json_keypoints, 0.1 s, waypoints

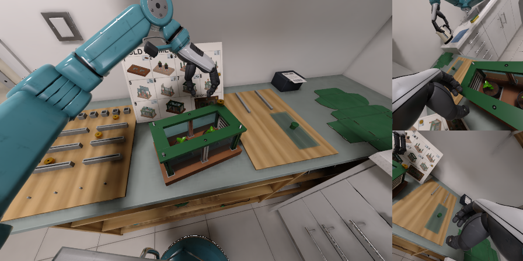R 433 -410 1112, 0 0 -100, 100 10 0, 33, tips 15 23 125, 24 71 125, 6 71 125. L 565 29 1019, 2 -2 -100, -3 100 -2, 34, tips 15 -22 124, 24 -72 125, 6 -72 125. Base. Head 6 49. Camera 190 8 1255, 66 7 -75, 10 -100 0
{"right": {"points": [432.9, -410.7, 1232.5, 406.3, -412.9, 1112.5, 459.2, -407.8, 1112.4], "thumb": [15.2, 22.7, 124.6], "index": [24.0, 70.9, 125.4], "middle": [6.3, 70.8, 125.1]}, "left": {"points": [563.0, 30.9, 1138.6, 564.4, 56.1, 1018.2, 566.1, 2.0, 1019.1], "thumb": [15.5, -22.5, 124.4], "index": [24.1, -71.7, 125.1], "middle": [6.4, -71.6, 125.1]}, "base": [0.0, 0.0, 0.000], "head": [0.100, 0.851]}

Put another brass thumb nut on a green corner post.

{"right": {"points": [432.4, -410.9, 1232.7, 406.3, -413.0, 1112.6, 459.1, -407.6, 1112.8], "thumb": [15.1, 23.3, 124.6], "index": [24.0, 71.1, 125.5], "middle": [6.8, 70.8, 125.1]}, "left": {"points": [554.1, 85.1, 1122.6, 554.9, 109.1, 1002.0, 556.7, 55.7, 1003.2], "thumb": [15.9, -22.1, 123.7], "index": [24.1, -71.3, 125.1], "middle": [6.4, -71.7, 125.1]}, "base": [-0.1, -0.3, 0.000], "head": [0.102, 0.848]}
